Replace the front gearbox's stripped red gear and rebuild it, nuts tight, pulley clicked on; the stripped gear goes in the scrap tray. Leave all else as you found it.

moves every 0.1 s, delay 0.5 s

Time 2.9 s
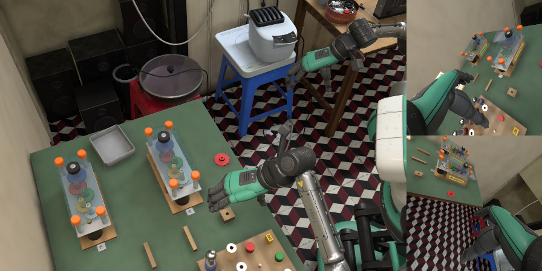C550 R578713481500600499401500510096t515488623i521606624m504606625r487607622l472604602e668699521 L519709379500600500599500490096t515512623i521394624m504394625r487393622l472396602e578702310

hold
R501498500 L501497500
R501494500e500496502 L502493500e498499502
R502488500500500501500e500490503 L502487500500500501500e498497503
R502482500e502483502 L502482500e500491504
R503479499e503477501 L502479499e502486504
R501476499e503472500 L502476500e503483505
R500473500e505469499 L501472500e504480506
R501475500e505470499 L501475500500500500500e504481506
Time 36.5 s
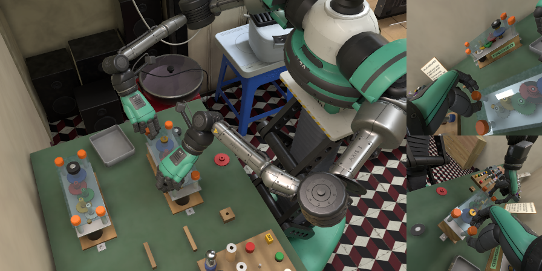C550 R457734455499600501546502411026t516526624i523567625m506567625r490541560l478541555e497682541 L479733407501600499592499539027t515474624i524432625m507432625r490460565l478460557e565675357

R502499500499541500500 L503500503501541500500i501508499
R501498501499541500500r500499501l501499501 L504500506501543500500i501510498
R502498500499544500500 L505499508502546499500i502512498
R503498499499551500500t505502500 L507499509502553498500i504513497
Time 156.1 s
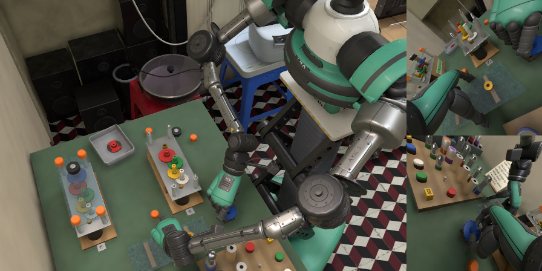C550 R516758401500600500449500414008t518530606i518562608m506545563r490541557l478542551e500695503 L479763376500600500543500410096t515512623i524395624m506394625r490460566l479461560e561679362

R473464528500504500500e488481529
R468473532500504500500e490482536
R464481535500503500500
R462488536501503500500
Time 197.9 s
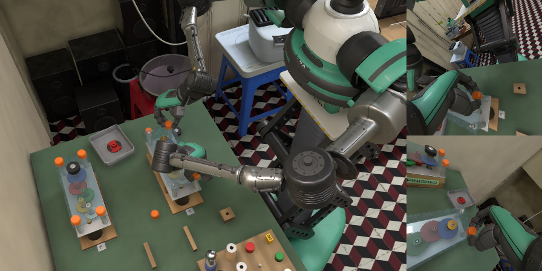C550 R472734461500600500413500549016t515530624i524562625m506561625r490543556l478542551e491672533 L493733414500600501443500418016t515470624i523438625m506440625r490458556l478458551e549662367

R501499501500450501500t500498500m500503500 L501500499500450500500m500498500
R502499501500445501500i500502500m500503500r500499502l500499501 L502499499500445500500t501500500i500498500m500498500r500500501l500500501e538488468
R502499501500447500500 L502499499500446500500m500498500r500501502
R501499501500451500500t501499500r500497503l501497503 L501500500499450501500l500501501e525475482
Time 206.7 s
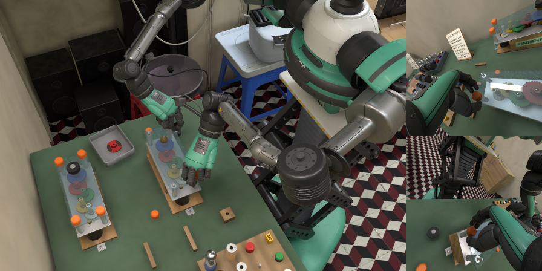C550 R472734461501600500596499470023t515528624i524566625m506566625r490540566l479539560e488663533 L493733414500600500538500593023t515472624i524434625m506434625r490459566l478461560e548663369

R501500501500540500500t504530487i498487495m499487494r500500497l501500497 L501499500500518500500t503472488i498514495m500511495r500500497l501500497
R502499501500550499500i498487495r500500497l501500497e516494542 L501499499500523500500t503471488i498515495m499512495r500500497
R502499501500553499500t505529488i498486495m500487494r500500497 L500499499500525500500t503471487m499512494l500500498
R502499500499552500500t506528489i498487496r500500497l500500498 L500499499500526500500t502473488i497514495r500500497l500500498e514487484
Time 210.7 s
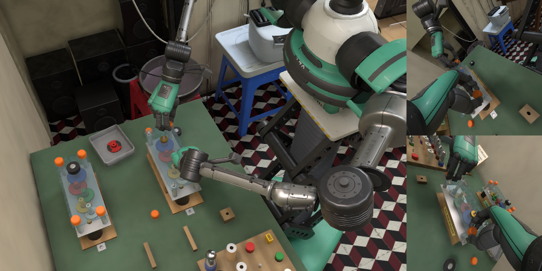C550 R472734461500600500456500410014t513532624i524560625m506563624r490543556l478542551e502658562 L492733413500600500519500402013t522467624i524436625m505442624r490457556l478458551e565660353

R502499501501521500500 Li499510497
R502499501501534499500
R501499501500543500500 Lt486486495i499511497m501501499
R501499501499545501500 Lt486485494m501502499
R501499501499541501500e486510476
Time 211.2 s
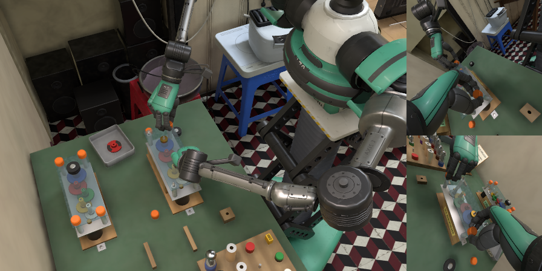C550 R472734461500600500455500411014t513532624i524560624m506563624r490543556l478542551e502658562 L492733413499600500519500402013t523467624i524436625m505442624r490457556l478458551e565661353

R500499501500528500500
R500499502501513500500
R501499502
Rt514515495
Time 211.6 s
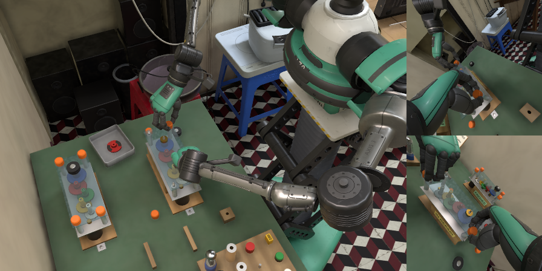C550 R472734461500600500419500442014t512532624i524560624m507564625r490543556l478542551e499662557 L492733413499600500519501402013t523466623i525435625m505442624r490457556l478458551e565661353

hold
Lt486486495
R502499501500506500500t514516495 L505499503500507499500
R501499501500520500500t514517494i498492497 L504499503499521499500
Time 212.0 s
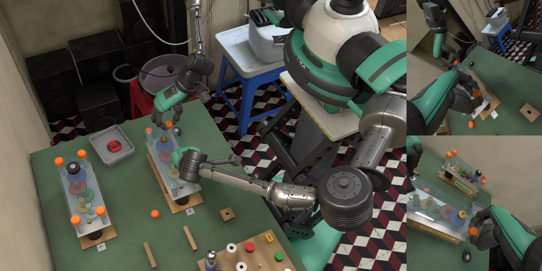C550 R472734461500600500404500470015t510532624i524561625m507563625r490543556l478542551e496664552 L492733413499600500518501402013t523466623i525435625m505442624r490457556l478458551e565660353

R501499501500532500500 L504499503499533499500
R501499500500537500500m498488495 L505500503500538499500t489488495i498510497m501500499e473505521
R501499501500532500500t515519493m498487494 L506499502500533499500t493489496i499508498m501497500
R501499501500519500500t513520493m499487494 L506499501499520499500t492489496m501495501
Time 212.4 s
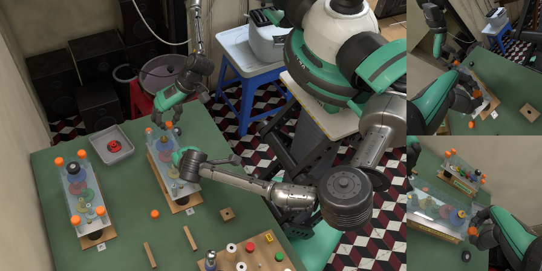C550 R472734461500600500404500471015t511532624i524561625m507563624r490543556l478542551e496664552 L492733413499600500518501402013t523466624i525435625m505442624r490457556l478458551e565661353

Rt513521492i497492498 L505499501499508499500t494487496i499511497m501499501
Lt499489496m501500500
Lt500488496i498512497m501501500
R501498502t512519493i498493497 Lt500489497i498510497m501500501
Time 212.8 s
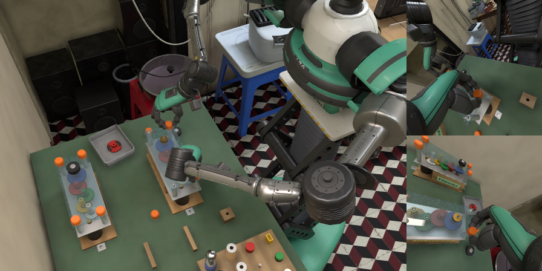C550 R472734461500600500401500512014t514532624i524559624m505563624r490543556l478542551e492669541 L492733414499600501477501403014t517468624i524435626m505443623r490457556l478458551e556663360

Rt512518494i498494498m500489495 L505498499m500499501
Rt511517494e497501500 Lt501491498i498507498m500498501e500502497
Ri498495498m500490495e496505501 Lt501493498i498506498m501497501e500506495
Rt511516495e496510502 Lt502495499i499506499m501497501e500509494
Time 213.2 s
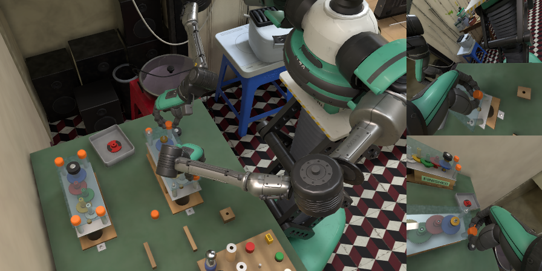C550 R472734461500600500403500522013t513532624i524559625m505562624r490543556l478542551e492670540 L492733414499600501466501406012t511466623i525437625m506443624r490457556l478458551e554663362

R501497502e496512502 Lt502496499i499505499m501496501r500500501e500509494
Rt511517494i498494498e496514502 L505498499498501499500t502497499r500500502l501501501e500511493
Rt512518494i498493498m501489495e495515501 Lt502498499i499505498r500501503l501501502e500512493
Re495514501 Lr500501503l501501503e500512492
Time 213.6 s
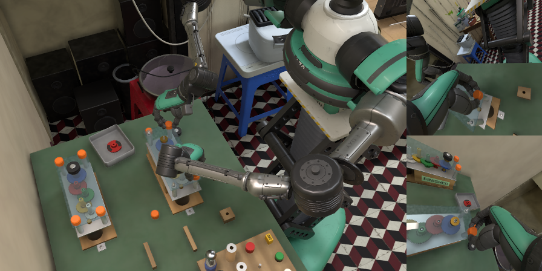C550 R472734461500600500403500522014t513532624i524559625m505562624r490543556l478542551e491671540 L492733414499600501466501406012t511467624i524437626m506443624r490457556l478458551e554664361

R501498502e494514501 L504499499t503495499i499507498e500512493
Re495513500 Lt504490498i499509498m500499501e499511493
R501499502e496511500 Lt504485496i498511497m500501500r500499498l500499499e500510494
Re497509500 L504500499m500502500l500499498e500507496
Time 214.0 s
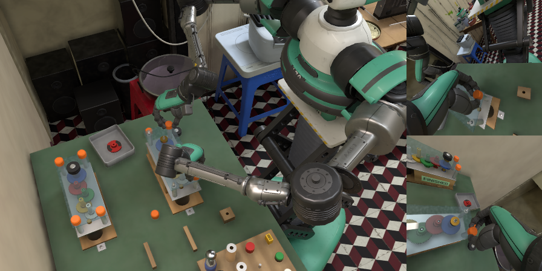C550 R472734461500600500403500523014t514532624i524560624m505562624r490543556l478542551e489676540 L492733414499600501466500406014t512468624i524436626m506442624r490458557l478459552e554669358

Rt510517494 Lt505488497i498509498m500501500r500499497e501505497
L504500499t505490498i499508498m501500500l500499498
Lt505492498i499507498m501499500
Rt510516495i497494498 Lt505494499i499506498m501498501
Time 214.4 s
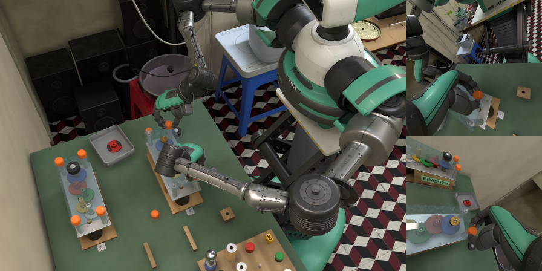C550 R472734461500600500403500523014t514532624i524560625m506563624r490543556l478542551e487682540 L492733414499600501466500406013t512467624i524437626m506442624r490458560l479460554e554674355

Lt504496499m500497501r500500501l501501501
Lt504497500i499505499r500501502l501501502
Rt508513496i498495498m500491496 Lt503498500i499504499m500498501
Rt503505499i499498500m500497499 L504500499499500499500t501499500i500502500m500499500r500500499l500499500
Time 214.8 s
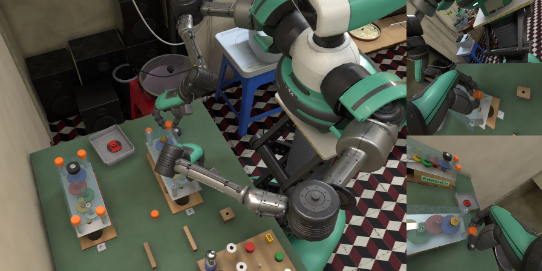C550 R472734461500600500403500523014t514532624i524560625m506562624r490543556l478542551e487683540 L492733414499600501466500406013t513467624i524436626m506442625r490457557l478458551e554675355

R502499502501499500500t500499500i500501500m500501500 L504501499499499499500t500500499i500499500m501500500l500500499
Rm500501500 Lt500501500m500499500l500500499
Rt501498500i500502500m500501500 L504500499499499499500t501502500i500498500m500497500l500500499
R501499502500499500500t501498500i500502500m500502500 Lt501502500i500498499m500496500
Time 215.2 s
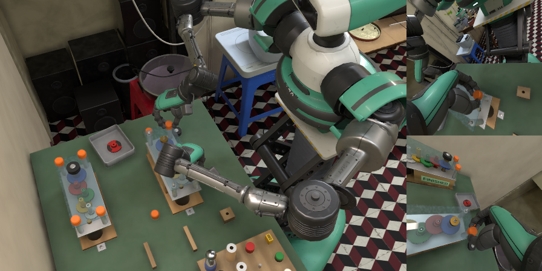C550 R472734461500600500403500523014t514532624i524560625m506562624r490543556l478542551e487683540 L492733414499600501466500406015t513468625i524436626m506441625r490458558l479459553e554675355

R501498501501498500500t500495500i499506500m500505500r500499501l500500501 L503499499498499499500t501505500i500495500m501492501r500500501l500500501
R501495501501492500500t500495500i499507500r500498504l500498504 L503494500498493499500t501506500i500496500m501489501r500501502l501502503
R501490500500485501500t500498500i499505500m500501500r500499503l500499503 L502489500498485499500t501502500i500501500m501492501r500503503l501503503
R501485500500482501500t501497500i500504500m500502500r500497504l501498503 L500483499499481500500t502504500i500498499m500494500r500501506l501502503
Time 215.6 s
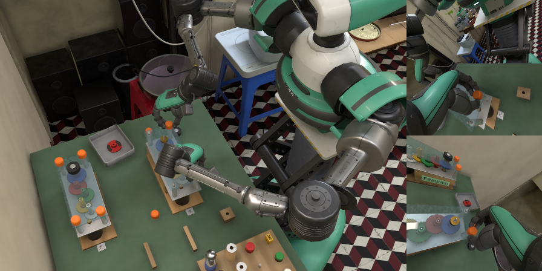C550 R472734461500600500402500522018t514530624i525562625m506565625r490543556l478542551e486683540 L492733414500600501467501406017t512470624i524434626m505441624r490458557l478459552e554675355

R500482501500481500500r500499505l501498503 L498481498500480500500m500498500l501501503
R497485503500480500500l501498503 L492484495500480500500r500500504l500499504e510489493
R494491506500480500500r500501503l501499502 L485491493500480500500i500499500r500500502e506490496
R490501510500481499500r500500502l500500502 L478499490499480500500r500500502l500500502
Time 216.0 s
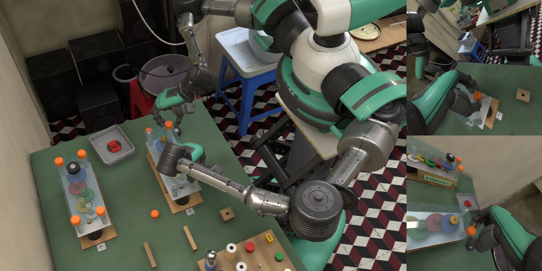C550 R472732461500600501401500512029t514525624i524569625m506569625r490541559l478540554e488682543 L493730414501600499477500403029t513475624i524431626m506430625r490459559l479461554e556674353

R487508513500481499500r500500502 L473505487499480500500l500500501
R484514516500481500500 L470510485500481501500
R483518518499481500500l500501501 L469511484500481501500
R482520519499481500500 L470512485500480501500
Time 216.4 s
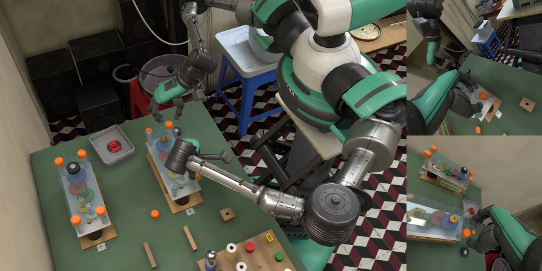C550 R471726462500600501401500484032t515523624i524571625m506571625r490540564l479538557e492679552 L490724412501600500505499400034t515477624i524429625m506428625r490460564l479461558e560670350

R481521519500481500500 L472513487499480501500e493499505
R481520519500481500500 L476518488499480501500e494499504
R481520518499481500500 L481524490499480501500
R482522517499481500500 L487532493500482500500
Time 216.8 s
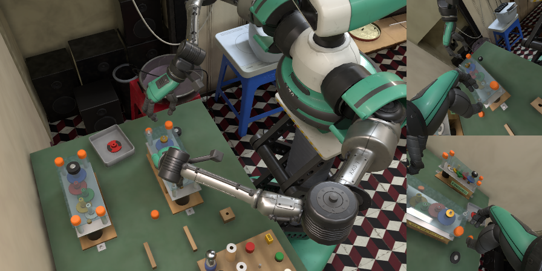C550 R465731469500600501409501458033t515523624i524571625m506571625r490540566l478538559e501678564 L478727406501600500533499406034t515477624i524429625m506428625r490460566l478461559e559671351

R484525515500481501500 L491534495500484500500
R488528512500481501500 L495536497500490501500
R492529509500481500500 L498536499e496513504
R495527505500481500500 L499532499
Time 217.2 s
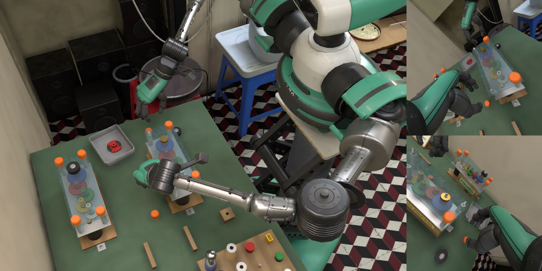C550 R457740477500600501424501435033t515523624i524571625m506571625r490540566l478539559e508677570 L468735401501600499559499419034t515477624i524429625m506428625r490460566l478461559e556672353

R497524503500481500500 L499527499
R499518501500481501500 L500522500
R500512501500481501500 L500514500
R501505500500487500500 L500507500
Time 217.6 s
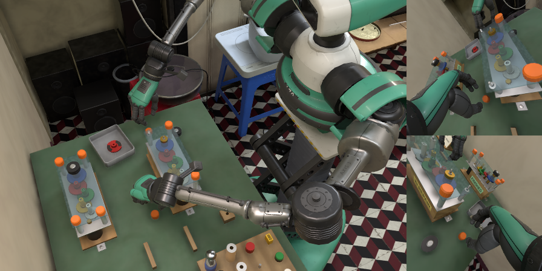C550 R452751482500600500445501417033t515523624i524571625m506571625r490540566l478539559e508678570 L465749400501600500570499429034t515477624i524429625m506428625r490460566l478461559e555677354

hold
hold
R500500500
R500501500
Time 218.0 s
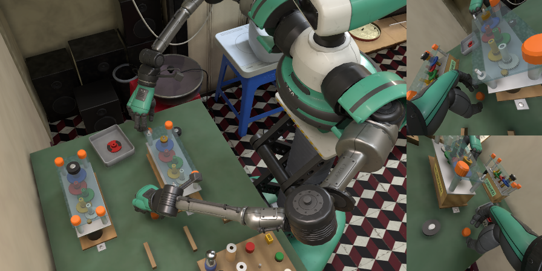C550 R451759483500600500469500405033t515523624i524571625m506571625r490540566l478539559e506681568 L465759399501600500570499429034t515477624i524429625m506428625r490460566l478461559e554682356

R500506499 L500505500
R501512498500500501500 L500511501
R501514499 L500513501
R500513500t500501500i500499500m500499500 L500512500t500498500i500501500m500502500
R500508500t500507500i500493500m500493500 L500507500500499500500t500492500i500507500m500508500
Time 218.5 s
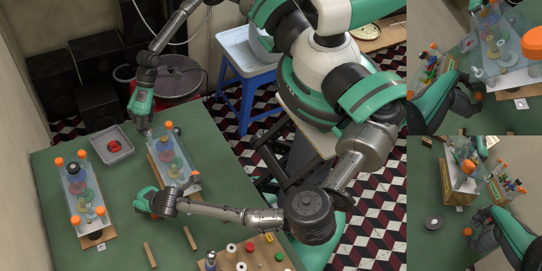C550 R451760483500600500473500404033t515523624i524571625m506571625r490540566l478539559e505681567 L465759399501600499570499429034t515477624i524429625m506428625r490460566l478461559e554682356

R501503499500499500500t500503500i500497500m500498500 Lt500497500i500503500m500503500
Rt501512498i499495499m500495499r500500499l501500499 L501501500499499500500t501487497i499506499m500506498r500500499l501500499
R500499500500499500500t500502500i500497500m500497500r500500501l501500500 L501501500499499500500t502475491i498512496m499512495r500500497l501500497
R500499500500499500500t500502501 L501501500500499500500t504467486i498517494m499516493
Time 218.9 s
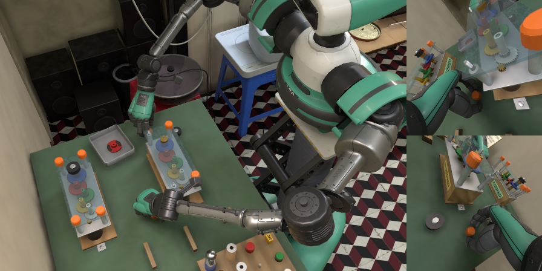C550 R452765482500600500473500404032t515523624i524571625m506571625r490540566l478539559e504683566 L464764399501600499570499429033t515477624i524429625m506429625r490460566l478461559e553685357

Rt500502500i500499500m500499500r500500501 L500500499t502474489i498514496m499516494r500500497l501500497
R500500500t502517494i499494498m500494497r500500497l500500498 Lr500500497
Rt503529487i498488495m500488494 Lt502474489l500500498
Rt503529487i498486495m499487494r500500497l501500497 Lt502474488m500515493r500500497l500500498
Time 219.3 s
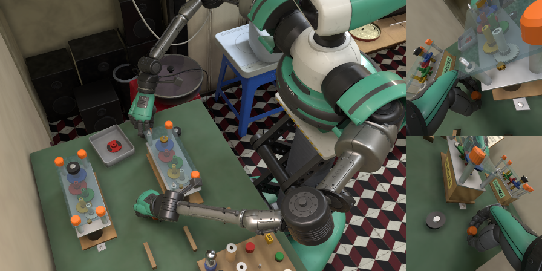C550 R452766482500600500475500403019t516531623i524565625m506565625r490540565l479539559e504683566 L465765400501600499571499430016t516466622i523436624m506434624r490460564l479461558e553685357

R500498500500496500500t503528487i497484494m499484493r500500497e497497498 L500499500t502473488l500500498
R500496500500491500500t502527488r500500497l501501498 L500497500t502474488r500499497l500499498
R500494500500489500500r500500497l500500498 L500494500
R500493500500489500500r500500497l500500498 L500492500t501475489i499512496m501515494l500499499
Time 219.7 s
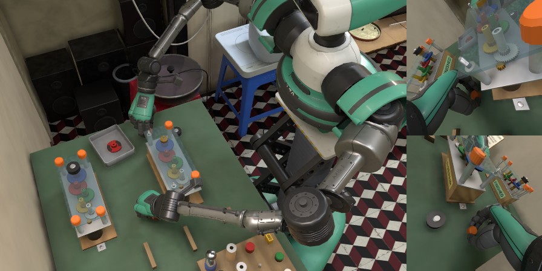C550 R452766482500600500475500403015t516535623i524564625m506564624r490540564l479539558e504684566 L465765399500600499571499430014t516465623i523437624m505436624r490460561l479461555e553685357

R500492500500489500500 L500491501r499499499l500499499e499492499
R501490500500489500500t502527488i499484495m500486494r500501497l500501498 L500490501
R500488500500489500500 L500488500t500482493i499508497m499512495r500499499l500499499
R500488500500489500500t501526489i498485495l500501498 L501487500t499486495i499506498m499510496r500499499
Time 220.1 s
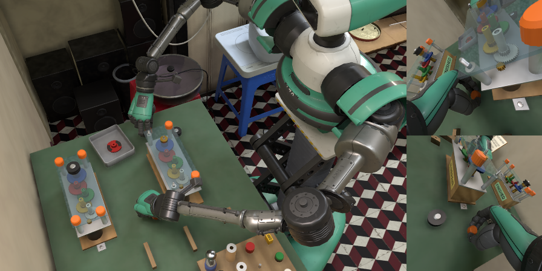C550 R452764482500600500485500401014t516535623i523564624m505563624r490540561l479540555e503683565 L465764399501600499571499430014t516465623i523437625m505436624r490459558l479460552e553685356

R500487499501489500500t501525489i497487495m501487494r499501499 L501486500t499487495
R501485499501489500500t501523490i497488496m501488495l500501499 L501485500r500499499
R501484499500489500500t501523491r500501499 L500484500
R501484498500489500500t501522491r500501499 L501484501t500483494m499511495
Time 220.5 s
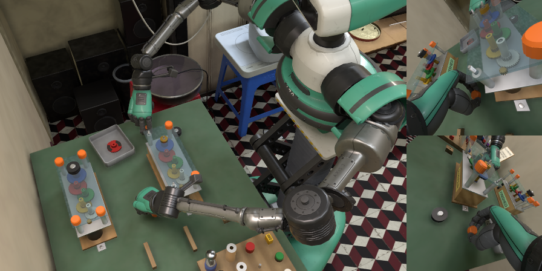C550 R452760482499600500501500400013t516535623i524563625m505563624r490541558l479540552e502683564 L464760400500600499571499430014t516465623i524437625m507435625r490458557l478459551e553682356

R501484498500489499500i498488496r500502499 L501483501500500499500
R501485497500489499500t501521492m500488495 L502484501500499499500t500481494i498509498m500513495
R500484497500489500500i498489496m500489495 L502484501500493500500t500480493m500513495e503483497
R501484496501489500500 L502484501499486500500i499509497
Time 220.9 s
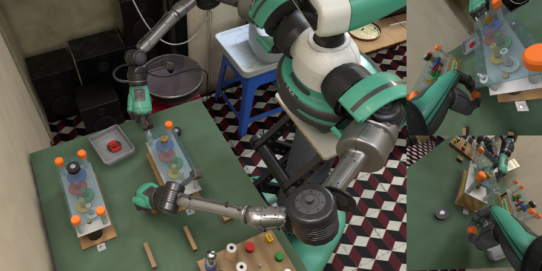C550 R452755482499600500517500401014t515535623i524563625m506564625r490542557l478541551e500682562 L465754400500600499572499430015t516466623i524437624m506435625r490457556l478458551e554679354

R501484496501490500500 L503483501499482500500t501478492i499509497
R502485495500490500500 L503483502500480500500t501477491i499510497m499514494
R501485494500489500500 L503484502500479500500t501474489i498511496m499516493
R502486493500489500500t502522491m499488495 L504484502500479500500
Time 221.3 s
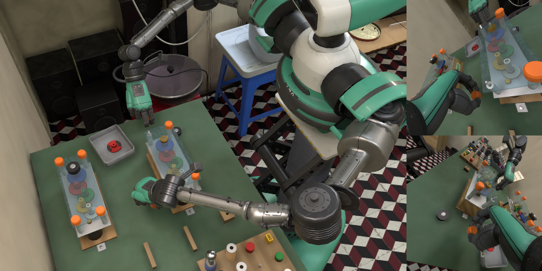C550 R452748480500600500532500405014t515534623i524563625m506564625r490543556l478542551e498682560 L465747400501600499574499433015t515466623i523438625m506436625r490457556l478458551e556675353

R502486492500489500500 L505484502500480500500t501476490
R502486492500489500500e492495489 L505484502500480500500t501477491i498510497m500515494
R502486491500489500500 L505484503499479500500
R502487490501489500500t502523491 L506485504499479500500t501478491i499509497m500514494
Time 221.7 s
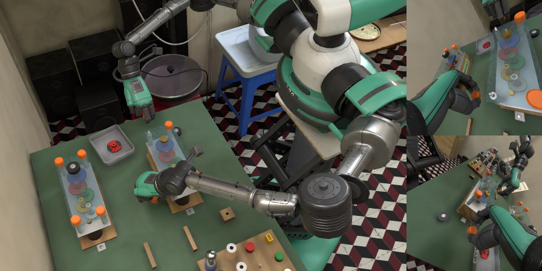C550 R453742478500600500546500411014t515534623i524563625m506564625r490543556l478542551e496681557 L466740401501600499590499456014t515466623i524438625m505436625r490457556l478458551e557664353

R503489489501489500500 L507486504500479500500t501479492e500487504
R502490488500489500500 L507486504500480500500t501480493i499508498m501513495e498486506
R503490488500489500500 L508487504500480500500t501481493
R503491487500489500500 L509487505500479500500t501482494i499507498
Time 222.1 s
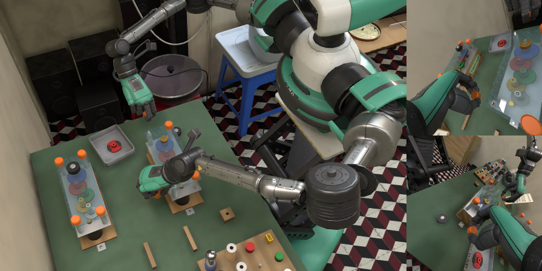C550 R453736475500600500560500420014t515534623i523563625m505563625r490543556l478542551e492680552 L468734402501600499598499483014t515466623i523438625m505436625r490457556l478458551e558657353

R503492486500489500500 L509489505500479500500t501483494i499506498m499512495
R503492486500489500500 L509490505499480500500t500484495
R503492486500489500500 L508492505499480500500t500485495i499505498m499511495
R503493486500489500500 L508494504499480500500e491491511
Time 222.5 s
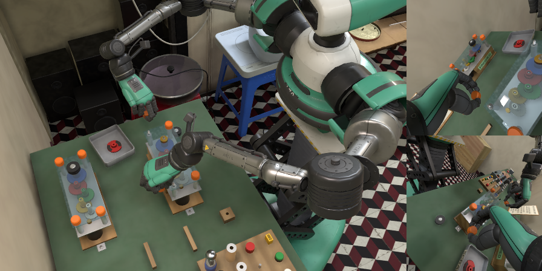C550 R454732470500600500572501430014t515534623i523563625m505563625r490543556l478542551e489679546 L471728403501600499599499512015t515466624i524438625m507436625r490457556l478458551e558652355

R503495487500490500500 L508497504500480499500t501484495e488493514
R504496487501490500500 L507499504500480499500t501482494e489495512
R503497488500489500500 L505501503500480500500e487499513
R502497489500489500500 L504503503499480500500t501481493i499506498m499512495e486500514
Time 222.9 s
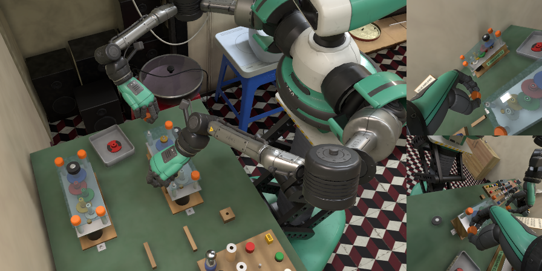C550 R455728464500600500582500443014t515534623i523563625m505563625r490543556l478542551e485679539 L475724405500600499591500540015t515467624i524439625m506436625r490457556l478458551e555649358

R502499491500489500500 L504505502499480500500e485502515
R502502492500489500500 L504508502499480500500e486505513
R502503493500489500500 L502509501500480500500t501481493i499507498e486505514
R501505495501489500500 L501509501500480500500
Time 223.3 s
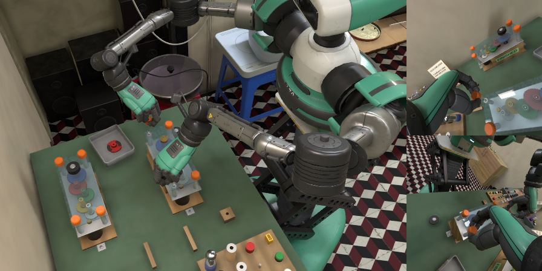C550 R457727459500600500590500456014t515534623i523563625m505563625r490543556l478542551e483679531 L478724407501600500576500565015t515467624i524438625m506436625r490457556l478458551e551647363

R500505497500489500500 L500507500500480500500
R501507499500489500500 L501507500500480500500
R501505500500489500500 L501505500499480500500
R500503500500490500500m500487494e499497492 L500503501499481500500
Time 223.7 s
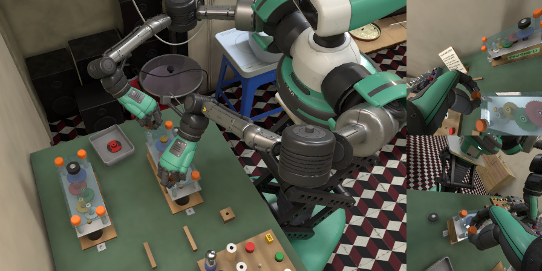C550 R457727455500600500596500471014t515534623i523563625m505563625r490543556l478542551e481679525 L479727407501600499554500584014t515467624i524438625m506436625r490457556l478458551e545648369

R500501500500493500500 L500501500500487500500
R500500500
L501500500500499500500
hold
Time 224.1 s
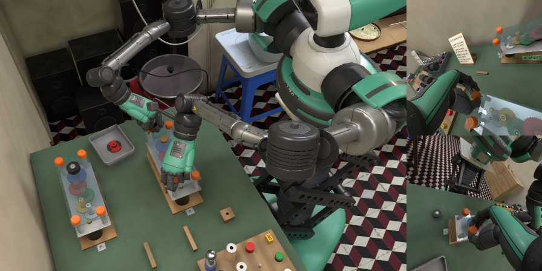C550 R458730454500600500599500486014t515534623i523563625m505563625r490543556l478542551e481680520 L479729407501600499528500596014t515467624i524438625m506436625r490457556l478458551e540652374

hold
R500501500 L500501500
Re502496499 Le500496503
Re503493497 L500501500e500493504
